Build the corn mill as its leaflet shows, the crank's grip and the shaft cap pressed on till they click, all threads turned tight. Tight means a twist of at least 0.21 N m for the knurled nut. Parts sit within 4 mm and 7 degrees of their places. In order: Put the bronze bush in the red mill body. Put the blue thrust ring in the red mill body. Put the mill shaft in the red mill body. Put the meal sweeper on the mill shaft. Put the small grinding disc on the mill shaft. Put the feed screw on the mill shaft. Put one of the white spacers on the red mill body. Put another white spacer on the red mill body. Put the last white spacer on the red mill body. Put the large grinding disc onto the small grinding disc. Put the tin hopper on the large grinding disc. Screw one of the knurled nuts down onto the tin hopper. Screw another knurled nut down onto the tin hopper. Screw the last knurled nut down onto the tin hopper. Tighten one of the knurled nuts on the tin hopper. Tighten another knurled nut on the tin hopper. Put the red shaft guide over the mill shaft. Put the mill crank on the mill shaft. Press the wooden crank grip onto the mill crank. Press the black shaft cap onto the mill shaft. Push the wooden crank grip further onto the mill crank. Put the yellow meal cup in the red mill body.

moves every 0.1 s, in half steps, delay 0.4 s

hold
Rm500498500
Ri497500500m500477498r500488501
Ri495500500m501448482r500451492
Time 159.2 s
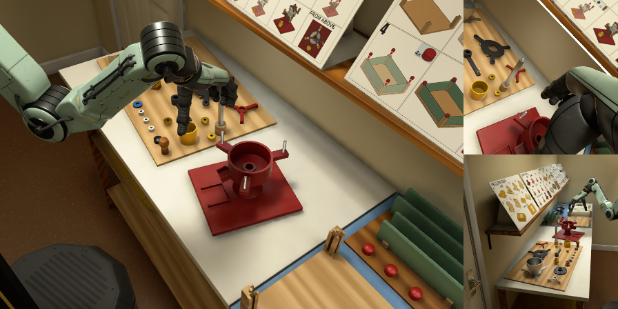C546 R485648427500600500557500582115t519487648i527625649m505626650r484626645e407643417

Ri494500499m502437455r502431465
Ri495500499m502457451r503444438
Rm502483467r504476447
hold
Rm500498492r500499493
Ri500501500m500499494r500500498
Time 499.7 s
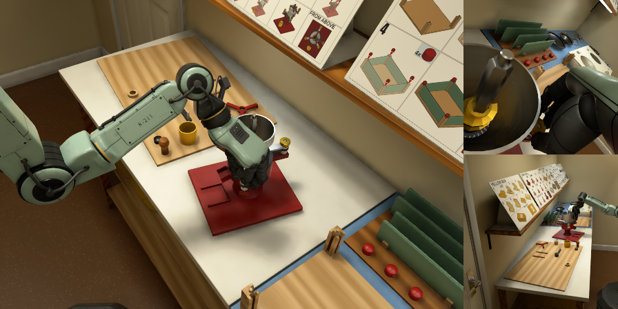C546 R512677405500600500579500438015t516537648i532570649m506570649r487552568e413647381

Rt512531489i497487495
Rt506516496i498493498m500491497
Rt499500500i499500500m499500500
R500500502t500499500i500501500m500501500
hold
Rt501500500i500500499m500501500
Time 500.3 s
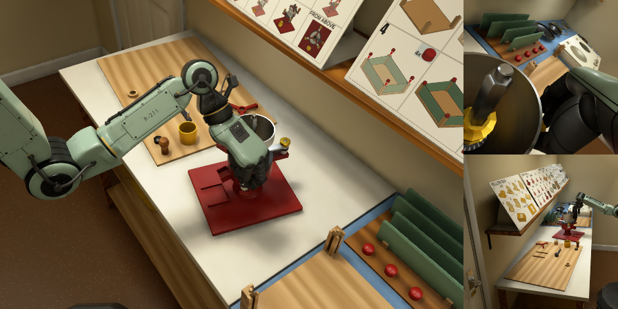C546 R512677405500600500576500435016t517536648i532571649m508572650r487552568e414647381

Rt501499500i500501500
Rt501496500i500506500m500505500r500499501
Rt503492500i500511500m501511499r500498505
Rt503495500i499510500m501511499r500497508
Ri499505501m501505500r500497508
Rt501501500r500499506
Rr500500504
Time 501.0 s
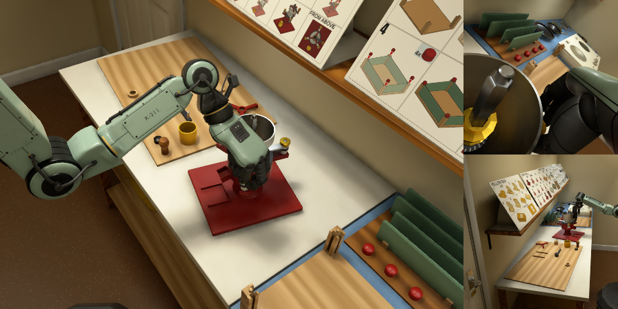C546 R512677405500600500575500434026t517531648i532576649m507577650r487551568e415647382

Rm500499500
hold
hold
R500500500500488500500
R500500500500478500500
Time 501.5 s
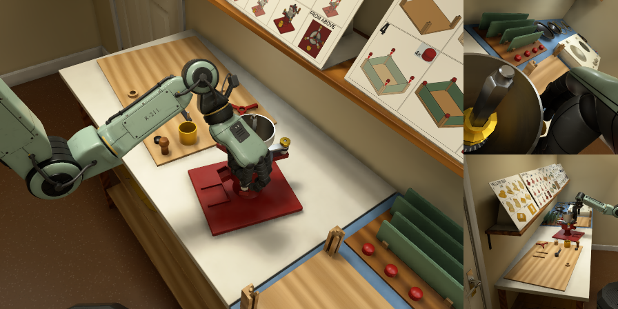C546 R512677405500600500575500434037t519528648i531584650m508584650r487549579e415647382

R498500498500472500500
R498498498500468500500
R500500500500466500500
R500500500500466500500
R500500500502466500500
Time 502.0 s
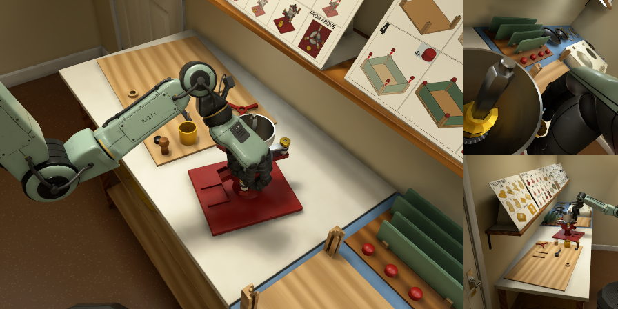C546 R512677405500600500586500449036t519528648i531584650m508584650r487549579e412648379

R500500500502466500500
R500500500500466500500
R500500500500466500500
R500500500502466498500
R500500500502468498500
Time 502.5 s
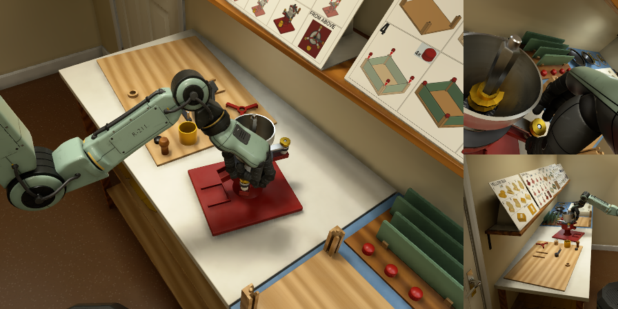C546 R512677405500600500598500480036t519528648i531584650m508584650r487549579e407649375

R500500498500474500500
R500500500500480500500
hold
R500500500
R500500498500500500500
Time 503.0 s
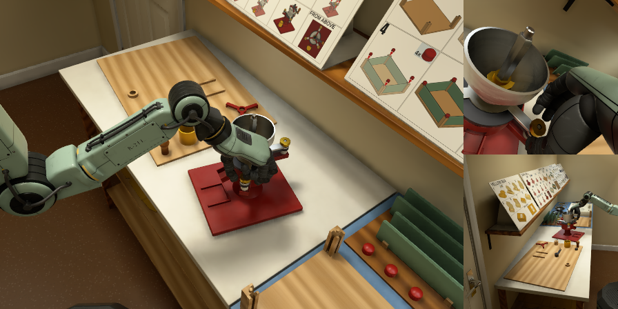C546 R512677405500600500600500509036t519528648i531584650m508584650r487549579e405649373

hold
Ri500497500m500498500
Rt500504501i500494500m500495500
Ri500494500m500495500
Rt500504500i500494500m500495500
Rt500506500i500494500m500495500
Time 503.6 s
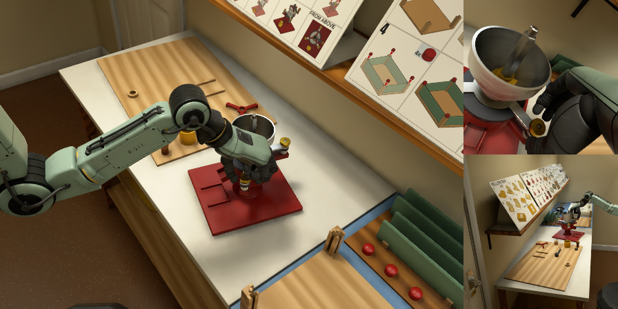C546 R512677405500600500599500512035t519529648i531582650m508582650r487549579e405650373

Rt500506500i500494500m500495500
Rt500500499i500493500m500495500
Rt500499499i500499499m500495500
Rt501509498i499494498m500497499
R498500500t502525494i498489496m499493496r500500498
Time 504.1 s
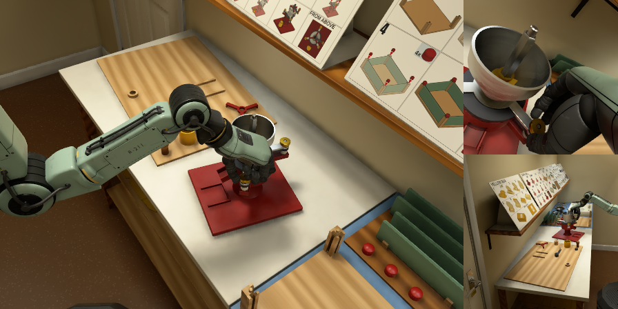C546 R512677405500600500599500512021t519534649i531574651m508575650r487549579e405650373

Rt504536487i497483494m499487493r500500496
Rt503529490i497485495m499489495
Rt504529490i496484494m499488494r500500497
Rt505532488i496483493m499486493r500500497
Rt506536485i496481492m500484492r500500497
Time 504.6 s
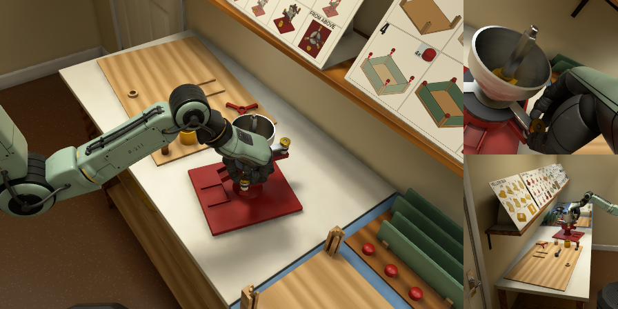C546 R511678405500600500599500512016t518537648i532572650m508572650r487549576e405650373

Rt506538484m500484492r500501497
R502498500500502500500i496481492r500501497
R502500500500516500500r500501497
R502500500500530500500
R502500500500536500500t508538485r500501498
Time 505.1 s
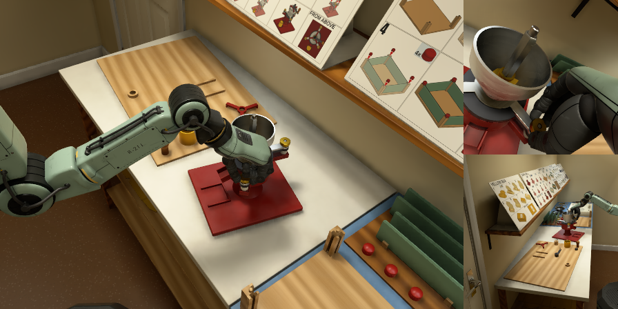C546 R511678405500600500599500512016t518537648i531571650m508572649r487549572e405650373

R503500497500538500500
R503500497500538500500
R502500498500538500500t513538485m499482492r500501499
R501500496500538500500
R502500498500538500500t516538484i497482493m499481491
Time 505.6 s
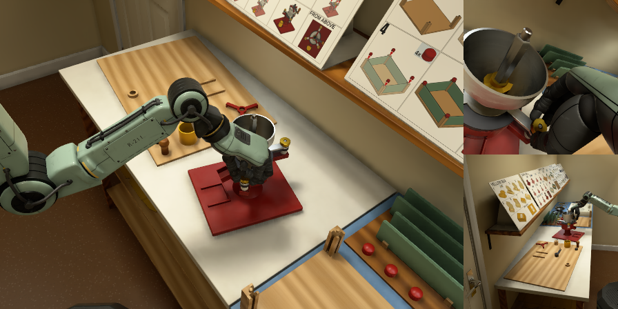C546 R512678406500600500599500484016t513537648i531570650m508573649r487551568e406649374

R500500500498538500500
R502500502498536502500t517538484m500486492
R503500503500536502500t518537485i494480492m500486493
R503500503500536500500
R502500502500522500500
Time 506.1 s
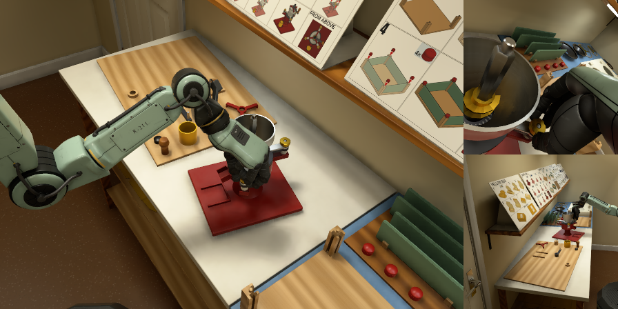C546 R511678405501600500589499454013t512538648i533570650m507570649r487552567e410648378

hold
hold
Rt511529490i497486494m499487494
Rt504510497i499495498m500495498
Rt500499500i500501500m501500500
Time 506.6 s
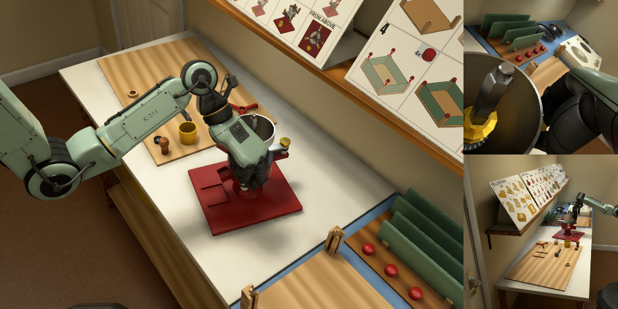C546 R512678405501600500576500435015t516537648i531570650m508572649r487552567e414647381

R502500500500504500500m501501500
R500500500t501500500i499501500
Rt501500500m500501500
Rt501498500i500502500m500503500
Rt502495500i500508500m500507500r500499503
Rt504493500i500513499m500511500r500499506
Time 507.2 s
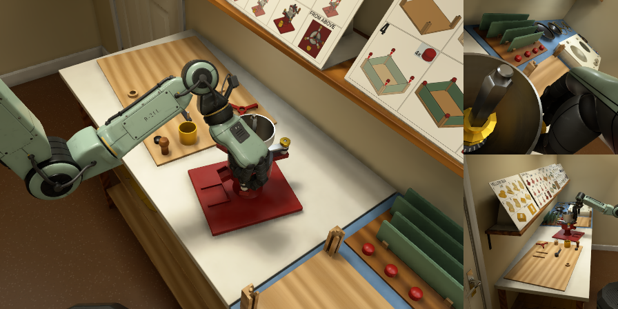C546 R512678405501600500575500434020t515534649i531573650m508574649r487552567e414647381

Rt503496500i499510499m500507500r500499506
Ri500504500m500502500r500499506
Ri500499500r500499505
Rr500498505
Rt501501500i500499500r500499503
hold
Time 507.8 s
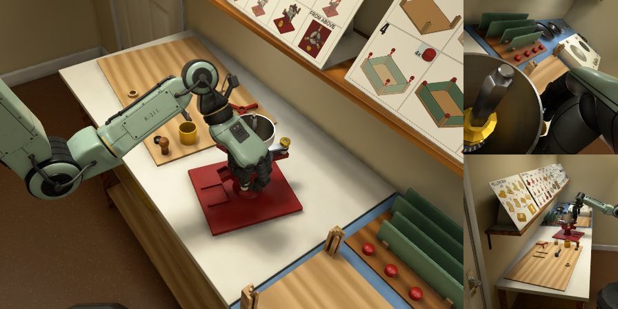C546 R512678405500600500575500434038t519528649i531585649m508584650r487550575e414647381

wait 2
R500498500
hold
R500496500
R500486500
R500478500
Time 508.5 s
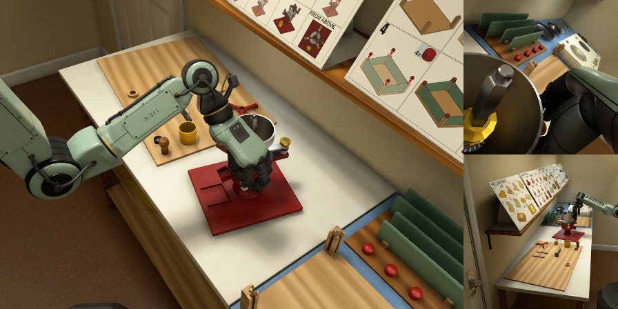C546 R512677405500600500575500434036t520529649i531584650m508584649r487549579e414647381

R500476500
R500478500
R500486500
hold
hold
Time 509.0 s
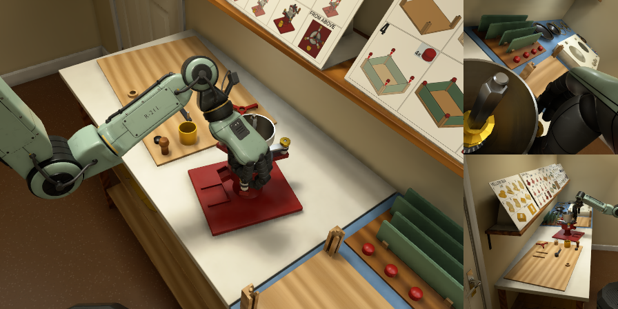C546 R512673405501600500575500434036t520529649i531584650m508584649r487549579e415647382

hold
Rt500499500i500502501m500499500
Rt500490502i498512503m499491496
Rt500476502i496526502m498478475
Rt500466500i492532499m499471453
Rt500471497i493525496m501482452
Rt500483496i493514496m501496473
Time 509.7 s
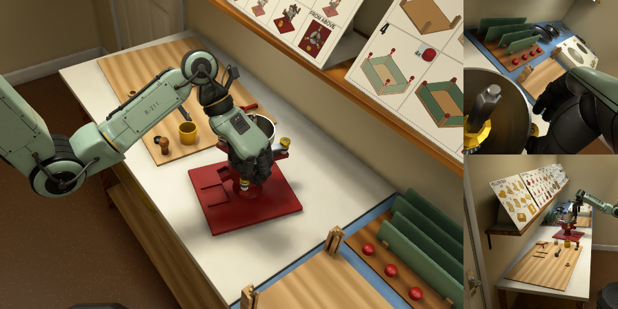C546 R512672405500600500575500434037t520528649i531586651m508583649r487549579e416647382

Rt500493498m501498491
Rm501499495
hold
hold
hold
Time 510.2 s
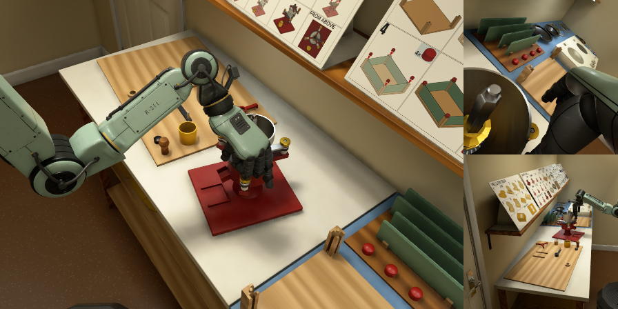C546 R512672405501600500575500434080t519488648i520622650m508553594r487549579e416647382

R500476500t500503501i500496501
R500448502t500507502i500492501
R502424508500498500500t500510501i500491500
R502408518500496500500t500511500i500495498
R501406535502494500500t500510499i500497498
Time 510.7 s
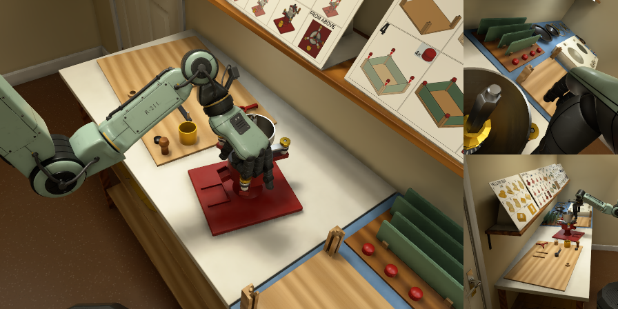C546 R512670405501600500575500434080t519487648i520620650m508552590r487549579e417646383

R501416551505490497500t500509499i500496499
R501442571507486496500t500509500i500493500
R501470590507482496500t500510500i500490500
R501490598509480494500t500511500i500490500
R501504600511480494500t500511500i500490500
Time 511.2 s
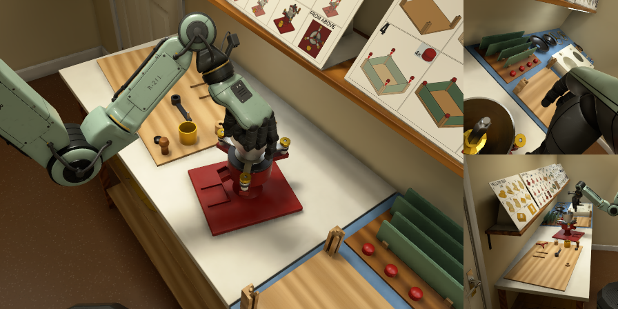C546 R512648411502600502578500437059t520503649i520609650m508552590r487549579e426642390

R503516600511482494500t500511500i500490500
R503524598513482495500t500501500i500497500
R502534594513482495500t501513498i502485498m500500497r500500498
R501542592511482496500t500499500i500498500m499500500r500500501
R502550587511482496500t499501501i499499501r500500501
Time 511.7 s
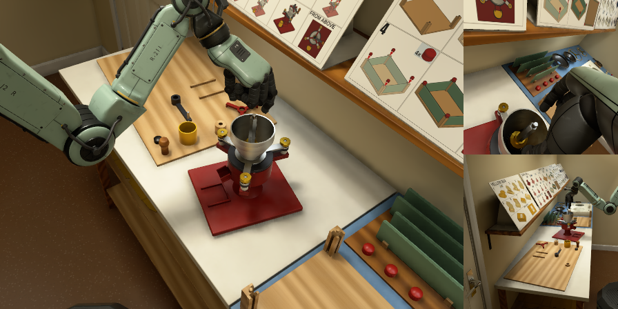C546 R513644440506599511588500453033t520521649i520592650m508552590r487549579e428639399

R502556584513482495500t500506499i500494499m500500501r500500499
R501562580511484496500t502521496i503479495m500500497r500500496
R502566577511486496500t500499500i499502500m500500501r500500501
R503572573512486497500i498511502r500500502
R503574569512486497500
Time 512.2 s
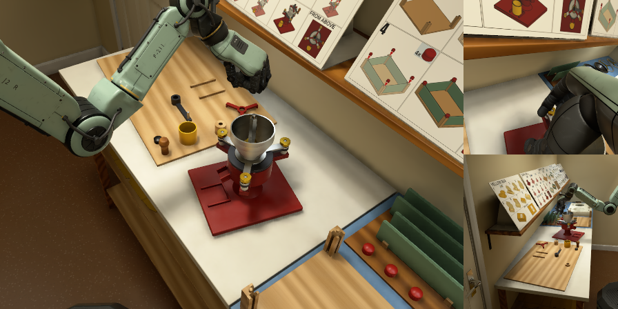C546 R513654463507598521595500467026t519524649i520587650m508552589r487549580e425639403

R502576567510488498500
R502578565510488498500
R502578567512486497500
R502576565512488497500
R502572559510488498500
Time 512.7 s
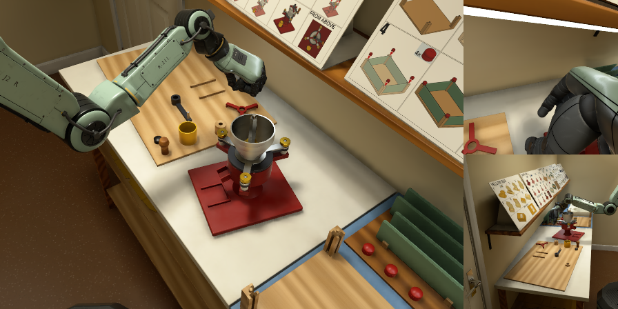C546 R514673484505595530598501481024t519526648i520586650m508552590r487549579e425637406

R502566555508490498500
R501558545506492499500
R501546535506494499500
R500530520506496499500
hold
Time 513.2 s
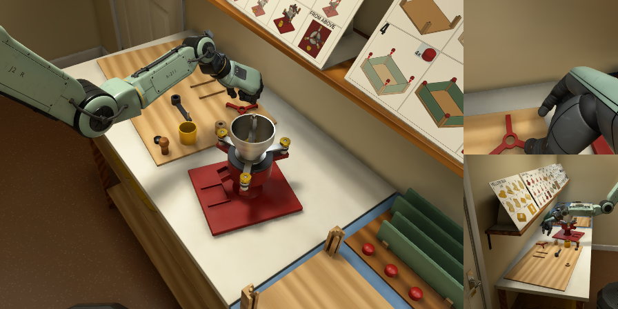C546 R515696504502592538600501494025t519525648i520587650m508552590r487549579e429632414

R502502498
hold
hold
hold
hold
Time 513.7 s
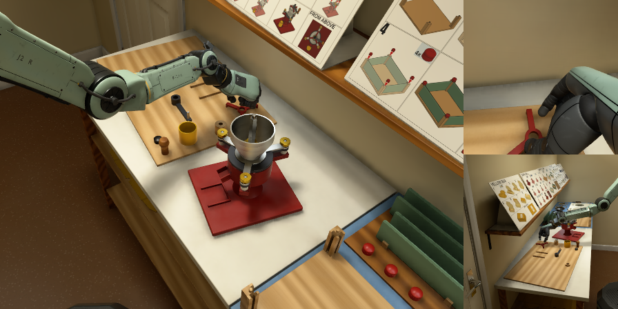C546 R515702510501591541600500497025t519525648i520587650m508552590r487549579e432628418

R500502500
hold
hold
R500502500
R500520500
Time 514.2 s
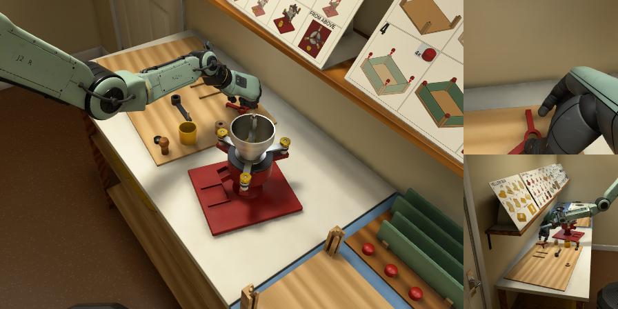C546 R515703509501591541600500497025t519525648i520587650m508552590r487549579e432628418

R500540500
R500546500
R500538500
R500522500
hold
hold
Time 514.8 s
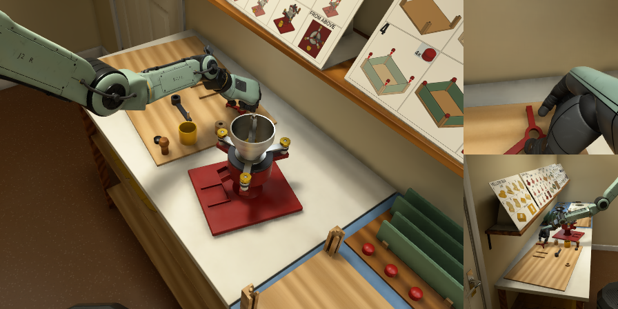C546 R515710510501591541600500497025t519525648i520587650m508552590r487549579e434625422

hold
Rt500502500i500499500
Rt500505500i500495500
hold
Rt500505500i500495500
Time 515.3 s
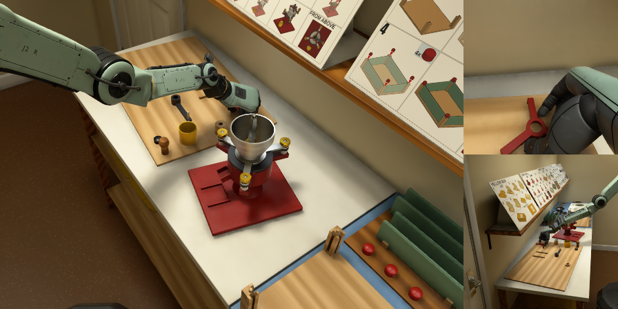C546 R515712510501591541600500497025t519525648i520587650m508552590r487549579e436622424

Rt500505500i501495500
Ri501495500
R500502500t500506500i501495500
Rt500506500i500501500
Rt499507500i499502500
Rt500508499
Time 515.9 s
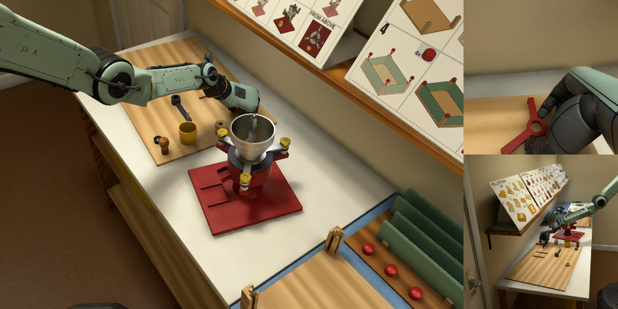C546 R515712510501591541600500497019t520528649i521580650m508552590r487549579e436622424

Rt500509499
Rt500509499
Rt499504499i500498500
Rt500508497i501492498m500500498r500500499
Rt500514496i502486497m500499496r500500496
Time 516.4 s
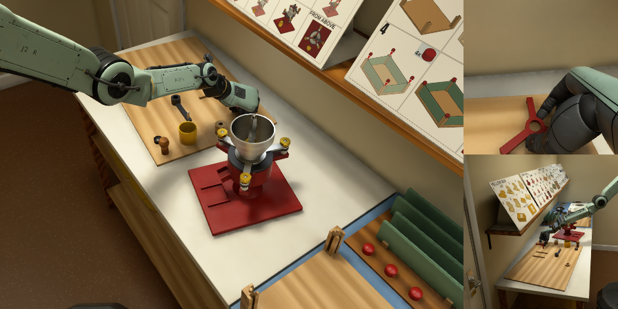C546 R514712510501591541600500497014t520533650i520580650m508552590r487549579e436622423

Rt501517495i503484495
R502498498i502486496m500500496r500500496
R502486491m500500496r500500497
R501470487t501515496i501488497m500500496r500500497
R500458482500502500500t501509498i501493498m500500496r500501497
R500454471m500500496r500501497
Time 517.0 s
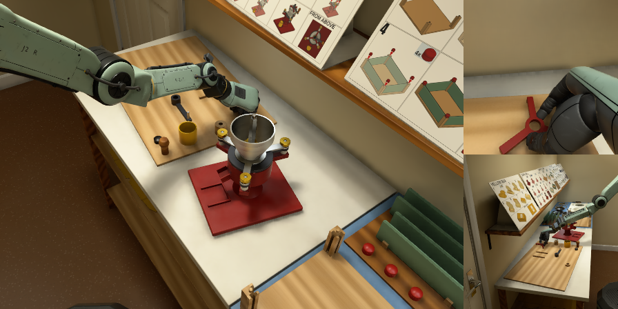C546 R515712509501591541600500497011t520535649i521578650m508552586r487549575e436623423

R500454463500502500500t501511498i502491498m500500496r500501497
R499452459t501512497i502488497r500501497
R501446455500502500500t501514497i501487497m500501498
R503440446500502500500t501515496i501485496r500501498
R502432440500502500500t501516496i502484496m500502498r500501499
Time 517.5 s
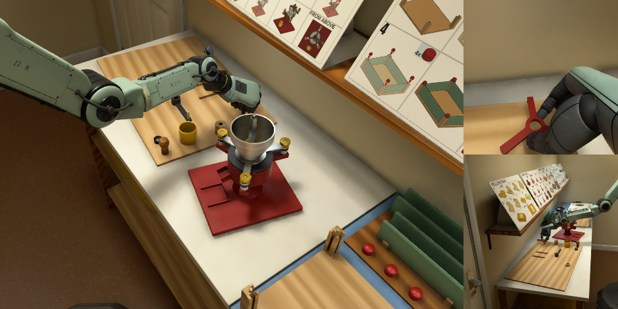C546 R515702503502591541600500496011t520535649i521579650m508552579r487550570e429633413

R502424434500504500500
R502420432500504500500
R503420430500504500500
R503422430
R503422430498504502500
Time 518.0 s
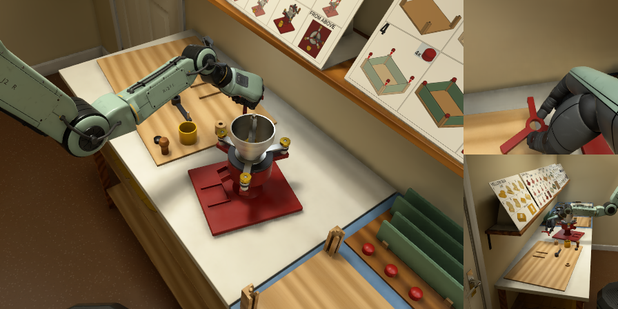C546 R515684487503591541600500493012t520536649i520579650m508554576r487551567e423640400

R503422430
R503424428500504500500
R504428423500504500500
R503430420498504502500
R503434418498504502500
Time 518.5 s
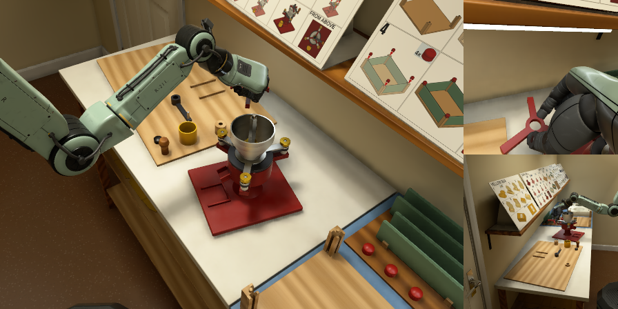C546 R515662467504591541599500489012t520536649i520579650m508554576r487551567e421643392

R504440413500504500500
R505458407500506500500
R503482401498506500500
R503506418498504500500
R504528452
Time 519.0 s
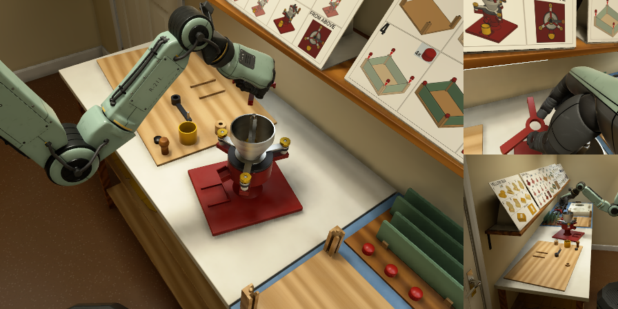C546 R516642442507591541599500485012t520536649i520579650m508554576r487551567e422644386

R502536481
R501520496498502500500
R500504500
hold
hold
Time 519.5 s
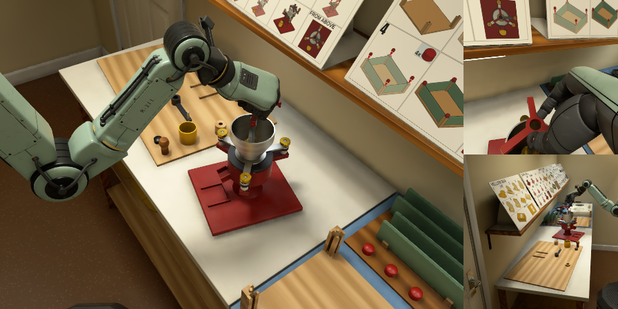C546 R516646427507591541598500482012t519536649i520579650m508554576r487551567e418647379

hold
R500502498504500499500
R498508498506500499500t502515496
R496510499506498499500
R496508499506498499500
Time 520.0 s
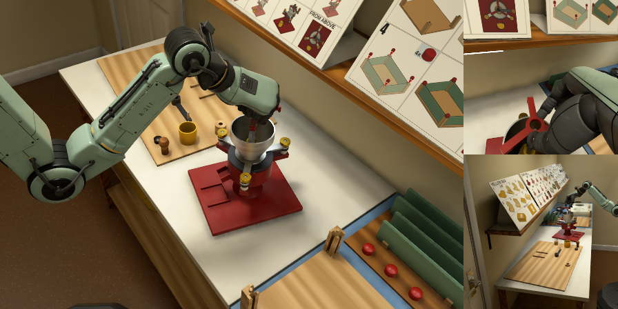C546 R516646427508591540598500481012t519536649i520579650m508554576r487551567e417647379

R495512497
R498514498502500500500
R500514500
R500516500
R500526498
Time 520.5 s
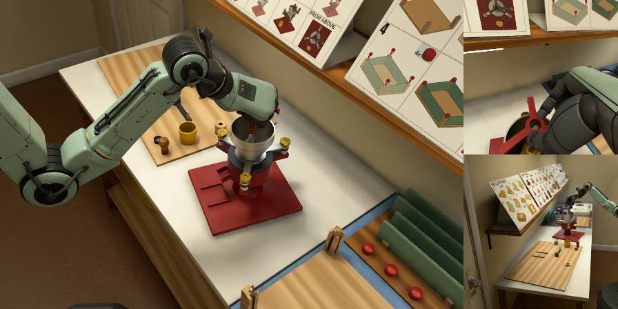C546 R515649427508589545598500482012t520536649i520579650m508554576r487551567e414648377

R500534498
R500530500
R498522500
hold
R500502500
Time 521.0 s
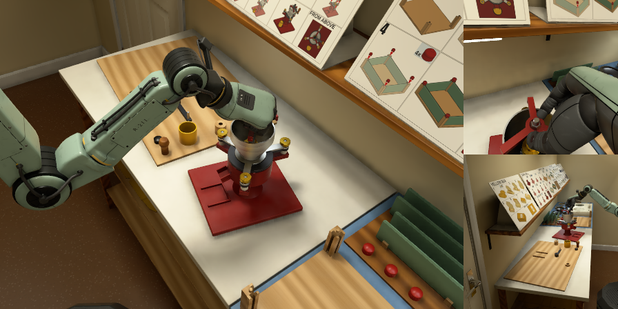C546 R516655427508589545598500483012t520536649i520579650m508554576r487551567e410649376

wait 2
Rt502512497i502488497
R500500500t501504499i501496499
R500498500t500499500i500501500
hold
R500496502t500499500
R500492502i500501500
R500476500t500497500i500503500
R497456505500498500500t500492500i499507500m500499504r500499503
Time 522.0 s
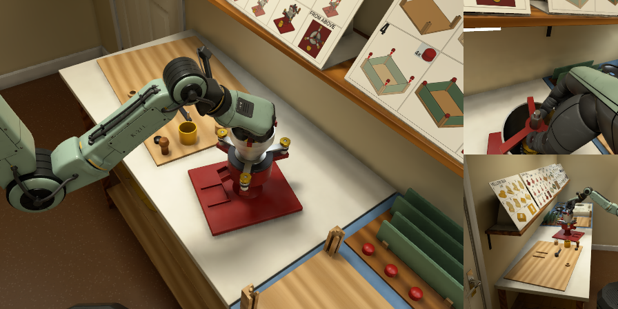C546 R515658427508589545598500482014t520534649i520580650m508554576r487551567e409649375

R488438521496490501500m500499507r500497507
R480432539494482501500i500503500m500500507r500497508
R469466558492476502500m500500507r500499507
R461508574490468502500i500499500m500499506r500500505
R456534581490464500500
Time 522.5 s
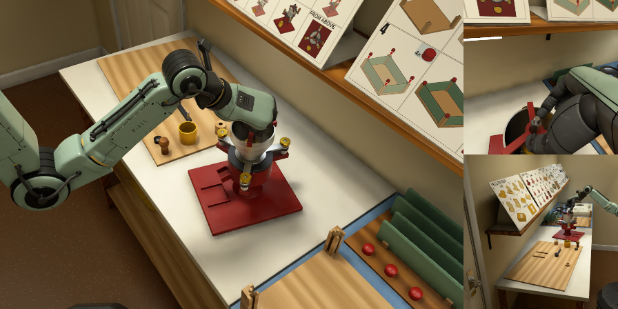C546 R514649429507589544599500486024t520527649i519587650m508553580r487550571e413648377

R454546581490466500500m500500503r500500502
R454550579489466498500
R456550579489466498500
R456552579491466498500
R456552579491466496500
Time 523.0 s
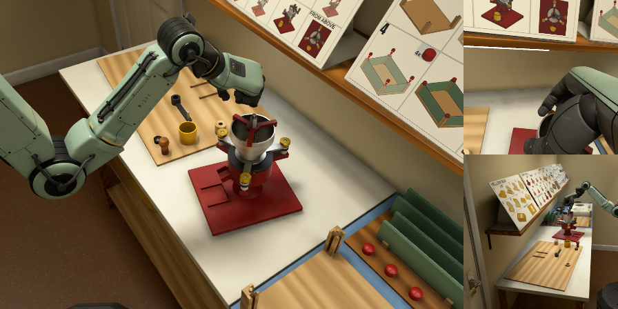C546 R504649446496593537599500511025t520525649i520587650m508552588r487548579e415647383

R454552579491466496500
R454550579493464495500
R454550579492466493500
R454552579492466493500
R454552579494466493500
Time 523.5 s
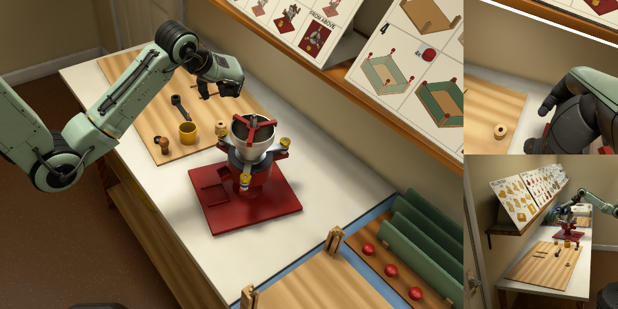C546 R492664467488597523590501543026t520525649i520587650m508552589r487548580e413646388

R452552580494466493500
R452550580494466491500
R454550579494466491500
R454552579496466491500
R451552578498466490500
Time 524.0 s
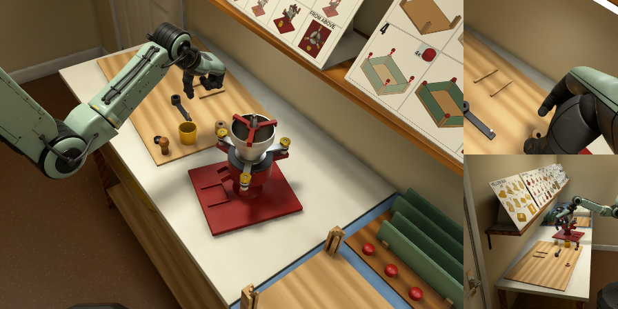C546 R477679491488599510569501572026t520525649i520587650m508552589r487548580e414644396

R453552576498466490500
R456550573498468490500
R466542559498476492500
R475530538501484494500
R488516519
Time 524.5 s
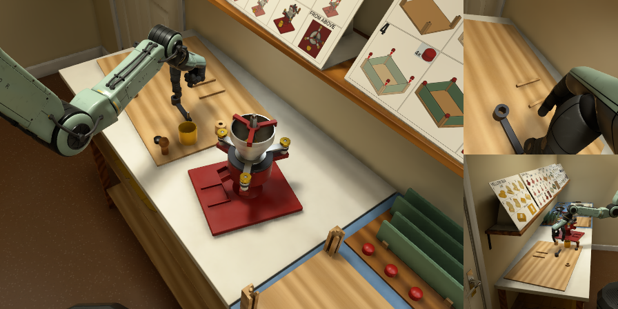C546 R464694513496600501541501591026t520525649i520587650m508552589r487548580e415639409

R497506503502498500500
hold
hold
R502522500
R502542500
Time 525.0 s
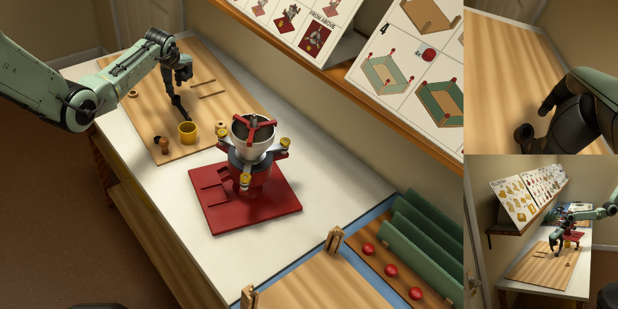C546 R459701522500600500529500596026t520525649i520587650m508552589r487548580e416636416

R500546500
R500538502
R500522500
hold
hold
